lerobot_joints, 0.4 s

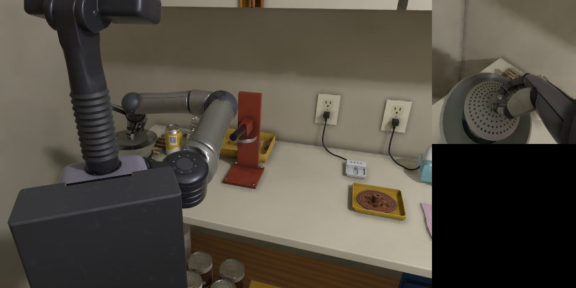R joints 109 39 73 99 -118 -67 109, 608 -76 157, 24 32 -92, 83 -55 2, 19, tips 14 23 104, 20 55 105, 5 54 105, -9 36 47. Torso joints 746. Base. Camera -572 -48 671, 86 -25 -44, -28 -96 -2
{"j1.pos": 109.3, "j2.pos": 39.1, "j3.pos": 73.1, "j4.pos": 98.5, "j5.pos": -118.2, "j6.pos": -66.6, "j7.pos": 109.2, "grip.pos": 23, "thumb_x.pos": 13.7, "thumb_y.pos": 23.3, "thumb_z.pos": 104.3, "index_x.pos": 19.8, "index_y.pos": 55.2, "index_z.pos": 105.3, "middle_x.pos": 5.0, "middle_y.pos": 53.8, "middle_z.pos": 105.2, "ring_x.pos": -8.9, "ring_y.pos": 36.5, "ring_z.pos": 46.7, "t1.pos": 746.0, "forward.pos": 0.0, "left.pos": 0.0, "turn_left.pos": 0.0}

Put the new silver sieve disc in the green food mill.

{"j1.pos": 104.8, "j2.pos": 38.8, "j3.pos": 69.8, "j4.pos": 99.3, "j5.pos": -124.7, "j6.pos": -63.0, "j7.pos": 114.6, "grip.pos": 4, "thumb_x.pos": 14.9, "thumb_y.pos": 33.5, "thumb_z.pos": 101.4, "index_x.pos": 19.2, "index_y.pos": 50.7, "index_z.pos": 104.0, "middle_x.pos": 4.7, "middle_y.pos": 47.2, "middle_z.pos": 102.5, "ring_x.pos": -8.8, "ring_y.pos": 36.7, "ring_z.pos": 46.4, "t1.pos": 745.9, "forward.pos": 0.0, "left.pos": 0.0, "turn_left.pos": 0.0}
